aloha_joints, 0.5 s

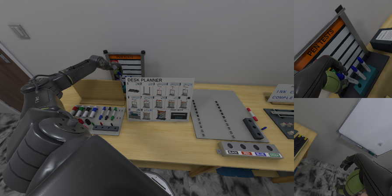R joints 94 69 -61 66 40 -104 56, 458 -657 415, -1 -1 -100, 23 -97 1, 46, tips 15 16 124, 24 77 126, 7 77 126, -10 40 66, -22 39 60. L joints 31 76 -33 73 80 -39 -2, 522 594 175, 16 3 -99, -98 -14 -16, 7, tips 15 -34 124, 24 -56 125, 5 -57 125, -10 -43 56, -22 -42 51. Torso joints 467. Base. Head 34 48. Camera 88 45 655, 55 38 -74, 56 -83 0
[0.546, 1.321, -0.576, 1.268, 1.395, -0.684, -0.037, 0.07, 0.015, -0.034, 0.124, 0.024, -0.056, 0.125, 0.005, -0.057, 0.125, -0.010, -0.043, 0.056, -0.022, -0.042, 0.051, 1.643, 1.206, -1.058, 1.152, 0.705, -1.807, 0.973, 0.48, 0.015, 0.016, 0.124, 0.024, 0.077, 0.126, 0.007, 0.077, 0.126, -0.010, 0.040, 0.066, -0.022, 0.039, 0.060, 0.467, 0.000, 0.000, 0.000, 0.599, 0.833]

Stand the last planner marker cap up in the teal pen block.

[0.351, 1.421, -0.576, 1.358, 1.477, -0.412, -0.005, 0.00, 0.015, -0.046, 0.121, 0.023, -0.053, 0.124, 0.005, -0.048, 0.121, -0.010, -0.043, 0.056, -0.022, -0.042, 0.051, 1.643, 1.206, -1.058, 1.151, 0.705, -1.806, 0.973, 0.48, 0.015, 0.017, 0.124, 0.024, 0.077, 0.126, 0.006, 0.077, 0.126, -0.010, 0.040, 0.066, -0.021, 0.039, 0.060, 0.467, 0.000, 0.000, 0.000, 0.599, 0.833]
